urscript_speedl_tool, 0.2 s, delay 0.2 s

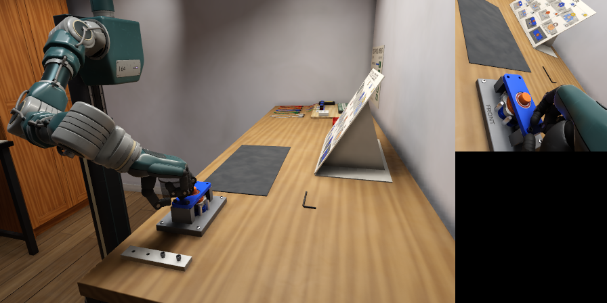R -117 266 524, 15 99 8, 88 -17 45, 5, tips 17 32 106, 18 61 108, 6 43 72, -10 41 63, -21 39 57. Base. Camera 318, -2 30 96, 100 6 0

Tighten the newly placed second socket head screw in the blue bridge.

speedl(in_tool([0.004, -0.001, -0.003, 0.00, 0.00, 0.00]), a=5)
rq_move(242)
set_thumb([0.000, 0.000, 0.000])
set_index([0.000, 0.000, 0.000])
set_middle([0.000, 0.000, 0.000])
set_ring([0.000, 0.000, 0.005])
set_little([-0.002, -0.001, 0.008])
set_base([0.000, 0.000, 0.00])
